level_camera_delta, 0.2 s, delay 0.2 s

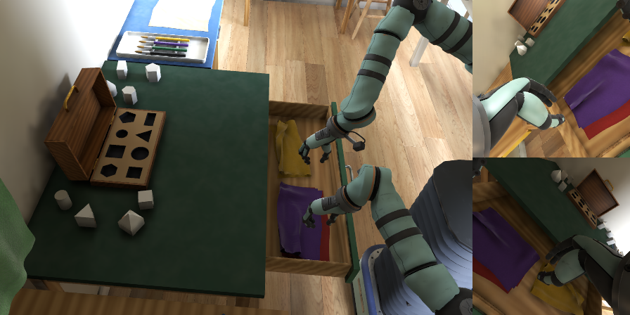R 268 858 731, 14 99 -1, -99 14 6, 26, tips 13 20 105, 18 59 106, 3 59 105. L 255 857 525, 13 99 -1, 99 -14 -6, 27, tips 13 -20 104, 18 -59 105, 3 -59 105. Base. Camera 1728, 4 76 65, 100 -5 0

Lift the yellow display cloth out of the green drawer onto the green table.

R501499497500500500500t500500500i500500500m500501500 L501500498500500500499t500500500i500500500 B505488500
